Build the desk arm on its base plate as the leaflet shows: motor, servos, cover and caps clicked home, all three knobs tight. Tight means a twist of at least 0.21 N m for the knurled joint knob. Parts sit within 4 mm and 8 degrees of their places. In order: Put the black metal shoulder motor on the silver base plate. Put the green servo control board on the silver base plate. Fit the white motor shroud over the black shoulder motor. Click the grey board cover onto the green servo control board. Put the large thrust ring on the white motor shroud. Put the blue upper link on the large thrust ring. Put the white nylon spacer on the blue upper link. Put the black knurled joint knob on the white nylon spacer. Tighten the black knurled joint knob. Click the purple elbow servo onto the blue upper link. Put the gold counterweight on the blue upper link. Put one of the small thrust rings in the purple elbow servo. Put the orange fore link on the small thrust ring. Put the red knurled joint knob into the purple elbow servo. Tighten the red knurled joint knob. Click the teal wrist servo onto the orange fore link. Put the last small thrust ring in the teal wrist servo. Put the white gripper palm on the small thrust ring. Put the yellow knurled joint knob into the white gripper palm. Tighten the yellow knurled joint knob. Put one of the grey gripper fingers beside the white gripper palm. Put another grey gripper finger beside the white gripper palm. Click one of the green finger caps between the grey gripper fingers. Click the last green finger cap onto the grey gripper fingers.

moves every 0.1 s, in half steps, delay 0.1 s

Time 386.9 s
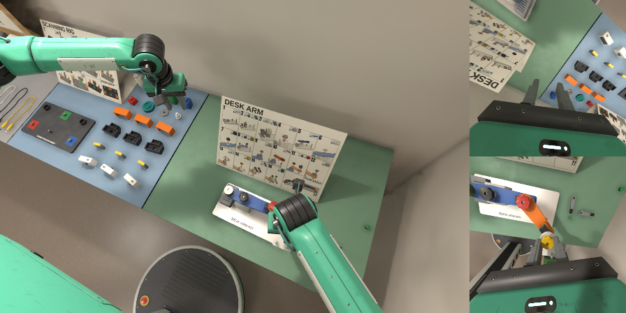C564 R514695279501600499598499479023e548624194 L432665372500600500400500504037e341595360

R498498500500538498500
R498498500500538498500
R498498500500538498500
R498498500500552498500
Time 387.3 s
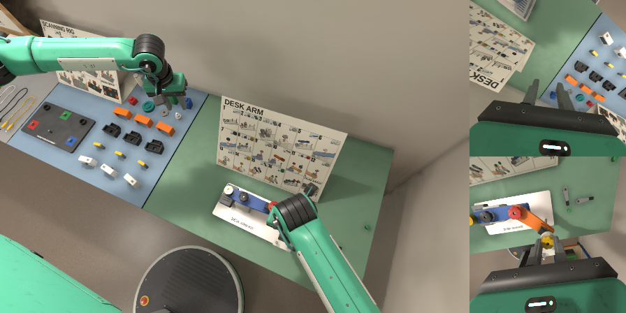C564 R514695279501600499588499452023e548625194 L432665372500600500400500504037e341595360

R498498500500582498500e496510502
R498498498500602498500
R498498498500612498500
R498498498500614498500
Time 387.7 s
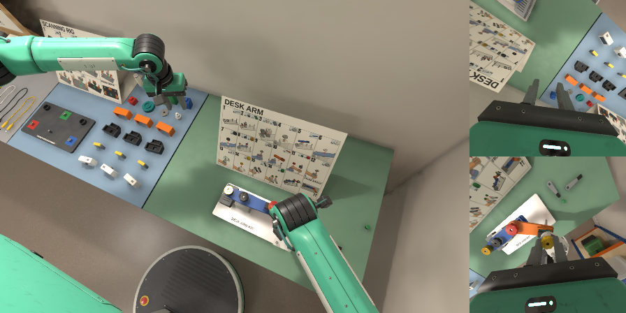C564 R514695279501600500544499410023e547628193 L432665372500600500400500504037e341595360

R498498498500612498500
R498498498500612500500
R498498498500610500500
R498496498500596500500
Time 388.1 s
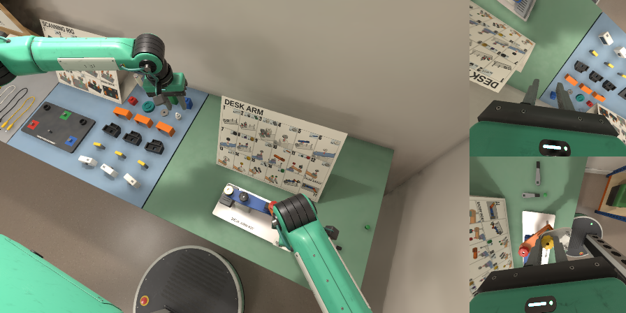C564 R514695279501600500466500406023e544632191 L432665372500600500400500504037e341595360

R498496498500568500500
R498498498500546500500
R498496498500538500500
R498496498500538500500
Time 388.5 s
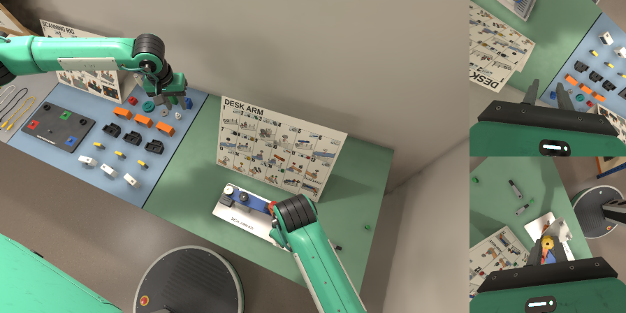C564 R514695279501600500426501433023e542635190 L432665372500600500400500504037e341595360

R498496498498536500500
R498496498500528500515
R498496498500514500513
hold
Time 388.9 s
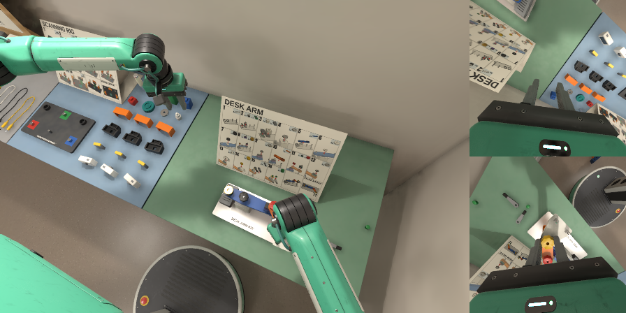C564 R515695279501600500413501451038e541637190 L432665372500600500400500504037e341595360

hold
R498500500500476500500
R496500500500436500500
R498498498500404498500
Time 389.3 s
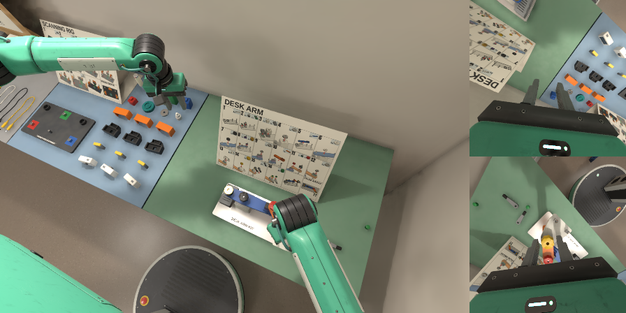C564 R514695279501600500419500441036e542636191 L432665372500600500400500504037e341595360

R498498496500392498500
R498496498500408500500
R498498498500436500500
R496498500500456500500
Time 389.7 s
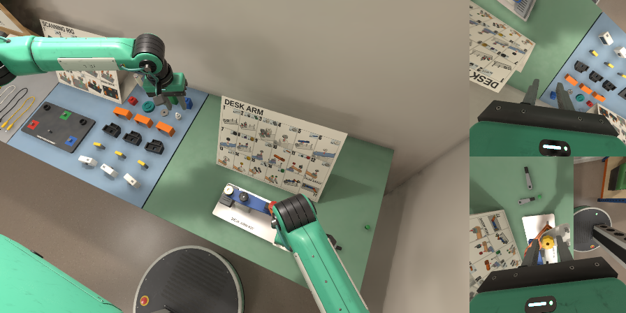C564 R515695279501600500475500403036e544631192 L432665372500600500400500504037e341595360

R496498498500464500500e507490510
R498496498500464500500
R498498498500464500500
R498498500500450500500
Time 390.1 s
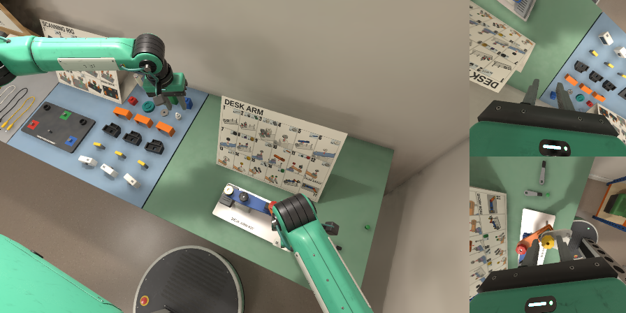C564 R514695279501600500502500400036e546629192 L432665372500600500400500504037e341595360

R498498498500422500500
R498498498500400500500
R498498498500392500500
R498498498500408500500
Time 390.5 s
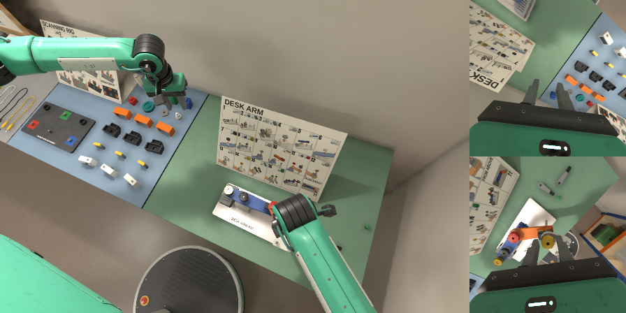C564 R514695279501600500557499418036e547626193 L432665372500600500400500504037e341595360

R498498500500434500500
R496498498500456500500
R498496498500464500500
R498498498500466500500
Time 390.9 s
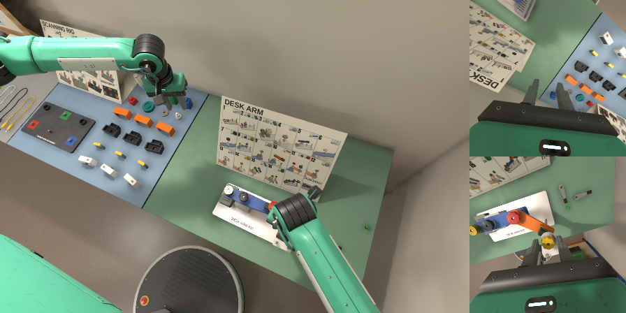C564 R514695279501600500588499452036e548625194 L432665372500600500400500504037e341595360

R498498498500464500500
R498498498500448500500
R498498500500422500500
R496498500500402500500
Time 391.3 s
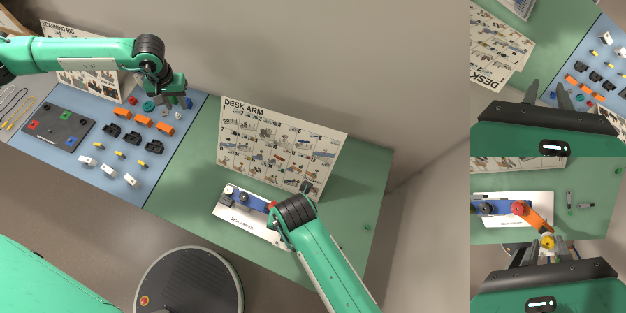C564 R515695279501600499599499484036e549623195 L432665372500600500400500504037e341595360

R496498498500394500500
R498498498500392500500
R498498498500390500500e507484512
R498498498500408500500
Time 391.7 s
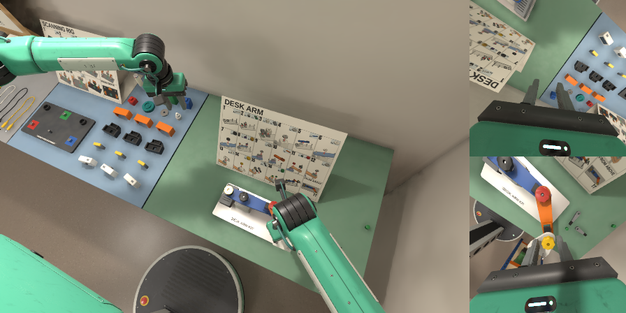C564 R514695279501600499582500557036e550620196 L432665372500600500400500504037e341595360

R498496500500436500500
R498498498500456500500
R498498498500464500500
R498498498500464500500
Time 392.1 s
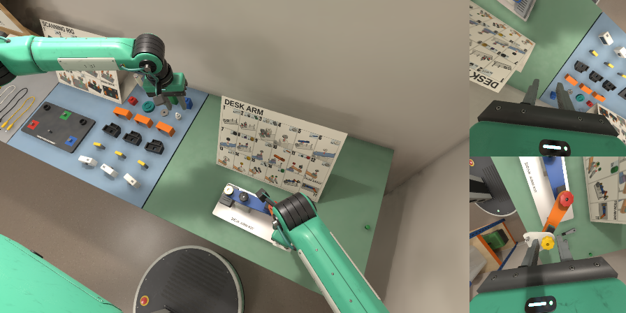C564 R514695279501600499548500588036e551619196 L432665372500600500400500504037e341595360

R498498500500464500500
R498498498500450500500
R496498498500422500500
R496498498500402500500
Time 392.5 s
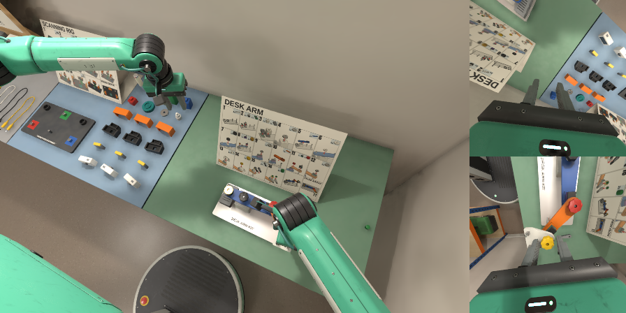C564 R515695279501600499516500599036e551618197 L432665372500600500400500504037e341595360

R496498500500392500500
R498498500500406500500
R498498498500434500500
R498496498500458500500
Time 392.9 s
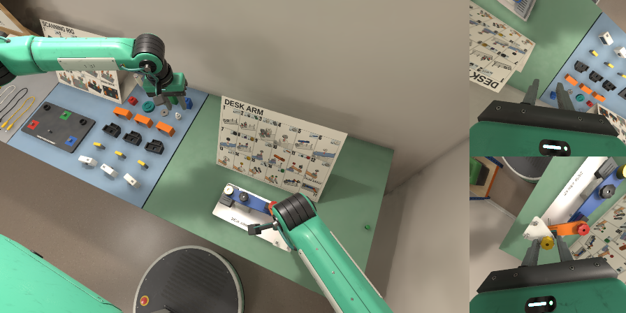C564 R514695279501600500449501586036e552616198 L432665372500600500400500504037e341595360

R498498498500464500500
R498498498500464500500
R498498498500464498500
R498498500500450498500
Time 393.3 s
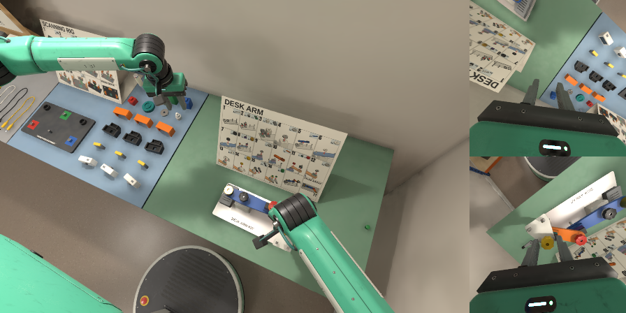C564 R514695279501600500428501569036e552615198 L432665372500600500400500504037e341595360

R498498500500422500500
R498498500500424500500
R498498498500458500500
hold
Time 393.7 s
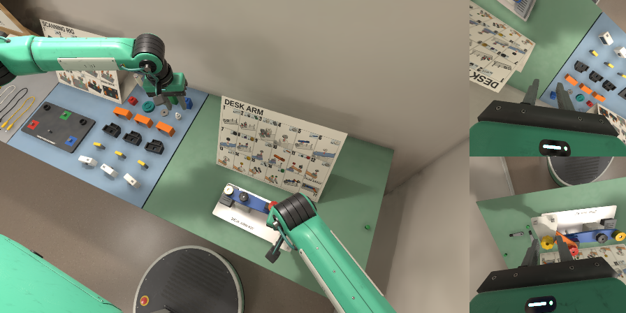C564 R515695279501600500404501529036e552614198 L432665372500600500400500504037e341595360

hold
R498498500500494500500
R498498500498486500464
hold
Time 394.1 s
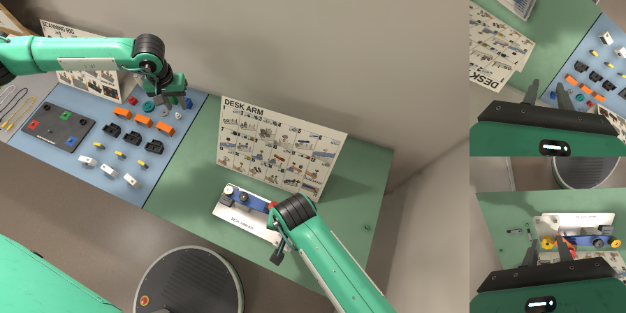C564 R515695279501600499403501524036e552614199 L432665372500600500400500504037e341595360

R498498498500496500500
hold
R498498498500506500500
R498498498500544500500e500500506
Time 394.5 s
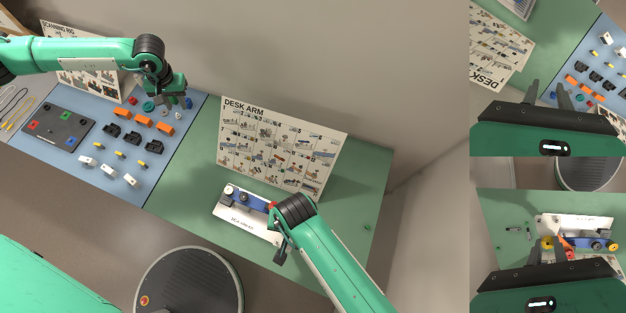C564 R515695279501600499402501521023e552614199 L432665372500600500400500504037e341595360

R498498498500584500500
R498498498500604500500
R496498498500606500500
R496498500500608498500
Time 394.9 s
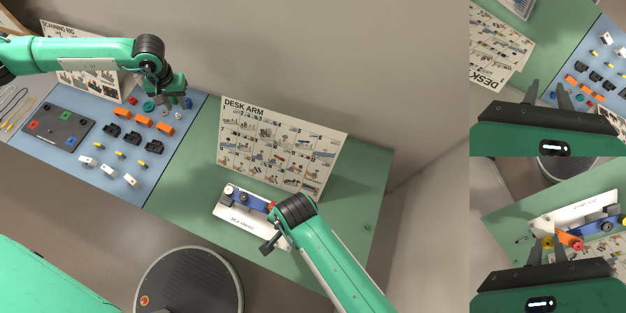C564 R515695279500600499430501572023e552615198 L432665372500600500400500504037e341595360

R496498500500608498500
R498500500500608500500
R498500500500608500500
R496498500500608498500
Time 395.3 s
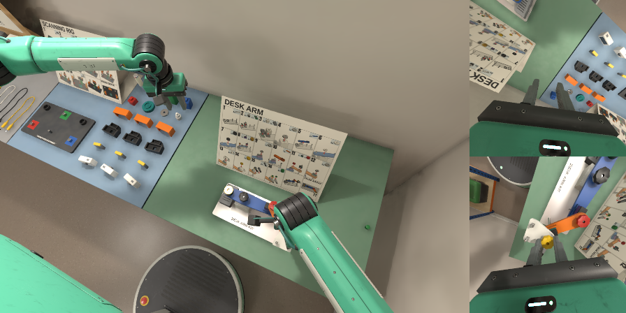C564 R515695279500600499501501600023e551618197 L433665372500600500400500504037e341595360

R496498500500606498500
R496500500500606498500
R496500500500608500500
R496500500500608500500e496512502
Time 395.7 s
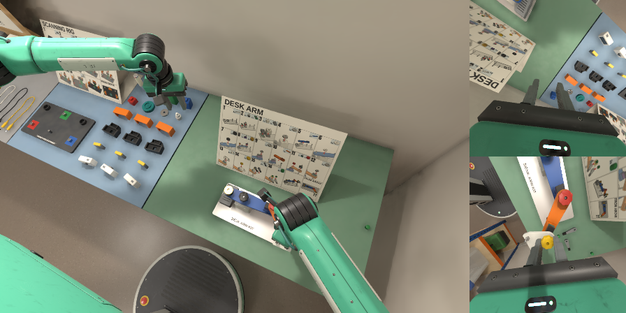C564 R515695279501600499571500570023e550620196 L433665372500600500400500504037e341595360

R496498500498606500500
R496498500498608500500
R496500500500608500500
R496500500500608500500
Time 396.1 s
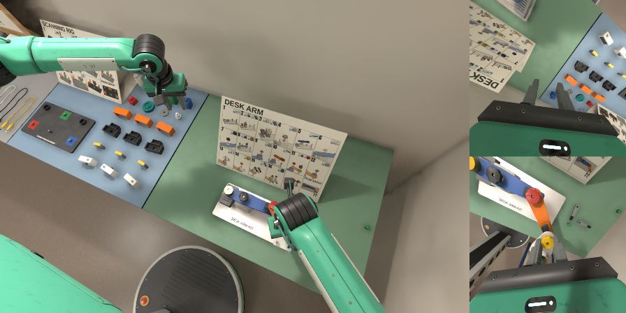C564 R515695279500600499600500500023e549623195 L433665372500600500400500504037e341595360

R496498500498606500500
R496498500498608500500
R498498500498610500500
R498498500500608500500
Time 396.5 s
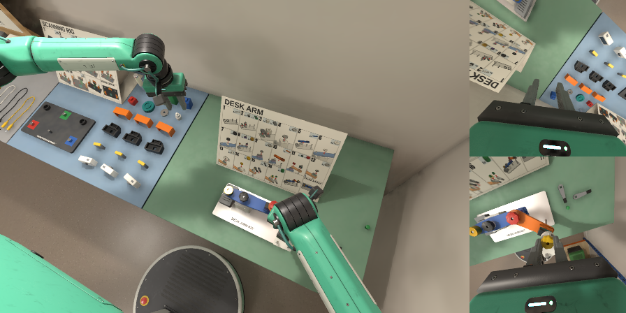C564 R515695279501600499571499429023e547626194 L432665372500600500400500504037e341595360

R498498500500606500500
R498498498500608500500
R498498498500608500500
R498498498498608500500e490518501
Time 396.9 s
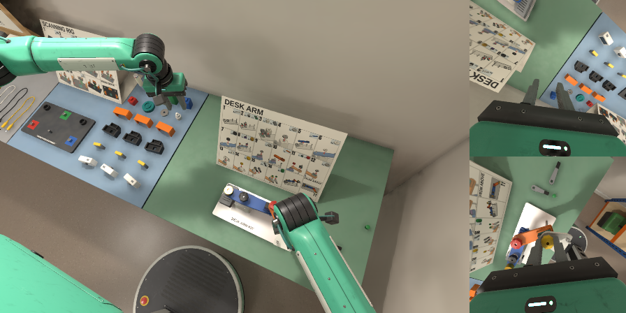C564 R515695279501600500501500400023e545630192 L432665372500600500400500504037e341595360

R498498498498608500500
R498498498500608500500
R498498498500602500514
R498498498498564500513
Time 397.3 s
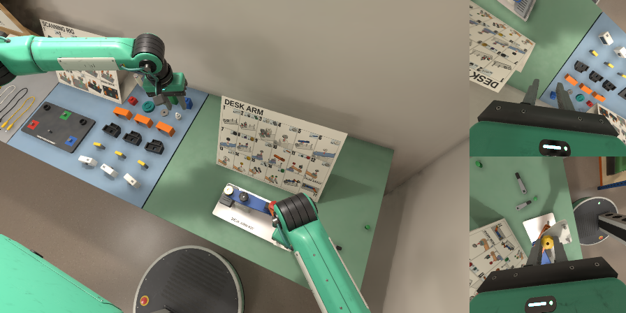C564 R515695280501600500430500428023e543634191 L432665372500600500400500504037e341595360

R496498498498526500500
R496498500500504500500
R498498500500492500500
R498496498500456500500
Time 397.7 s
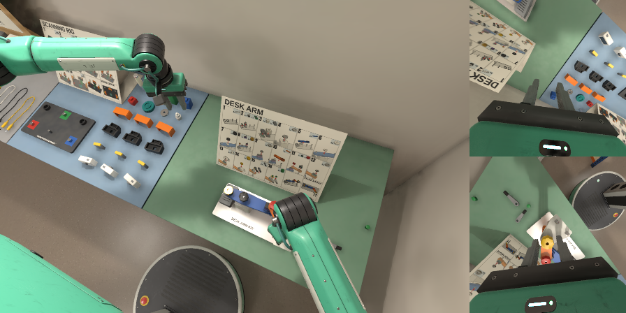C564 R515695279501600499418500443036e542635191 L432665372500600500400500504037e341595360

R498496498500416500500
R498498498500396500500
R498498498502392502500
R498498498500392502500
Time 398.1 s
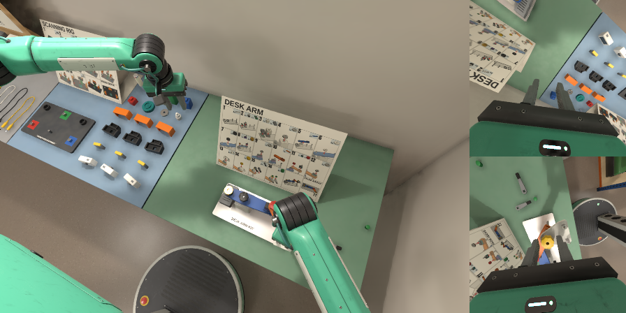C564 R515695279501600499463499407036e545631192 L432665372500600500400500504037e341595360

R496498498500392500500
R498498498500392500500
R498498498502392500500
R498498500502392502500
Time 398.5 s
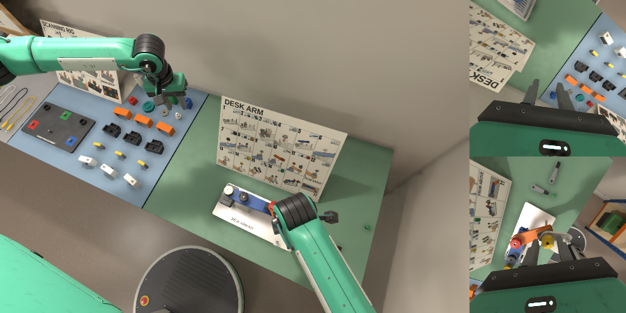C564 R515695279501600499540498408036e547627193 L432665372500600500400500504037e341595360

R496498498500392500500
R498496498500392500500e511480513
R498498498500392500500
R498498500500392502500
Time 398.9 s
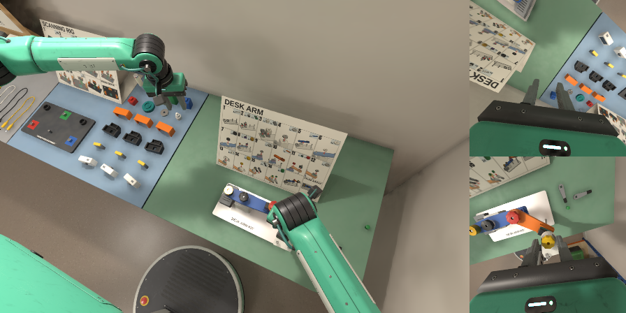C564 R515695279501600499593499464036e549623195 L432665372500600500400500504037e341595360

R496498500500398502500
R498498498502422500500
R498498498500446500500
R498498498500460500500
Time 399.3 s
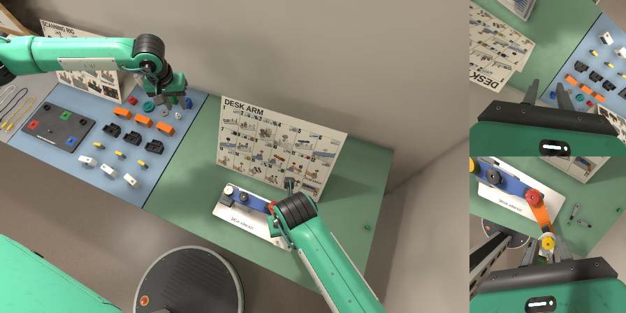C564 R515695279501600499596500527036e550621196 L432665372500600500400500504037e341595360

R498498500500464500500
R498498498500466500500
R498498498500460500500
R498498498500436500500
